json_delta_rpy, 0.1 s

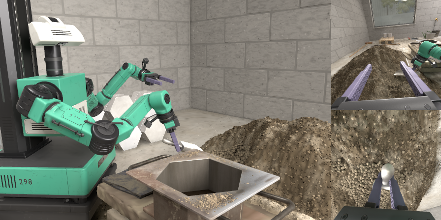R 518 75 226, 27 21 -94, -25 96 14, 17. L 454 340 473, 77 -61 -17, -62 -79 0, 80. Camera 580 -1072 633, -9 97 -21, 100 9 -3

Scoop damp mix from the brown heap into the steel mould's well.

{"right": {"position": {"x": 4.3, "y": 1.7, "z": -2.4}, "grip": 0.00}}
